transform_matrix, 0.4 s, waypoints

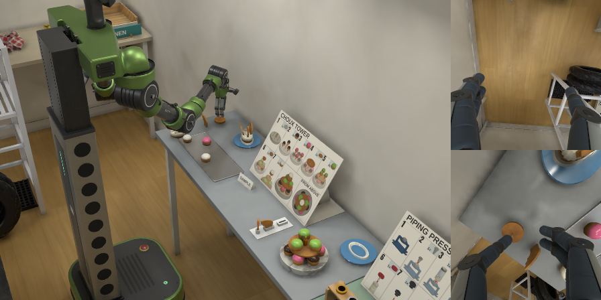R 632 187 90, -1 -1 -100, -66 -75 1, 44, tips 0 -31 146, 12 30 147, -12 30 147. L 181 760 57, 0 0 -100, -100 0 0, 126, tips 0 75 145, 12 -74 147, -12 -74 147. Base. Camera -483 -1918 1444, 39 73 -55, 88 -48 -1
right matrix: 0.750 -0.661 -0.007 0.632 -0.661 -0.750 -0.009 0.187 0.001 0.011 -1.000 0.090; gripper: 0.044; thumb: 0.000 -0.031 0.146; index: 0.012 0.030 0.147; middle: -0.012 0.030 0.147
left matrix: 0.000 -1.000 -0.002 0.181 -1.000 0.000 -0.001 0.760 0.001 0.002 -1.000 0.057; gripper: 0.126; thumb: 0.000 0.075 0.145; index: 0.012 -0.074 0.147; middle: -0.012 -0.074 0.147
base: 0.000 0.000 0.000

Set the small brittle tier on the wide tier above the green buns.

right matrix: 0.778 -0.628 0.001 0.643 -0.628 -0.778 0.005 0.225 -0.002 -0.004 -1.000 0.069
left matrix: 0.000 -1.000 -0.001 0.181 -1.000 0.000 -0.001 0.759 0.001 0.001 -1.000 0.057
